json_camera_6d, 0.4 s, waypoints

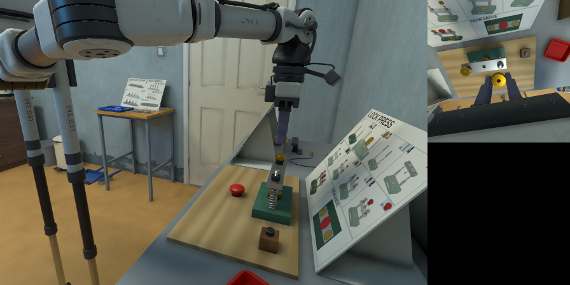R 153 -13 521, -4 96 29, -26 27 -93, 28. Base. Camera 352, 4 -95 -29
{"arm": {"position": [0.153, -0.013, 0.521], "rotation": [0.964, 0.113, -0.241, -0.263, 0.266, -0.928], "gripper": 0.028}, "base": [0.000, 0.000, 0.000]}

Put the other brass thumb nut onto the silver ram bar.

{"arm": {"position": [0.149, 0.036, 0.530], "rotation": [0.972, -0.023, 0.232, 0.229, 0.285, -0.931], "gripper": 0.022}, "base": [0.000, 0.000, 0.000]}
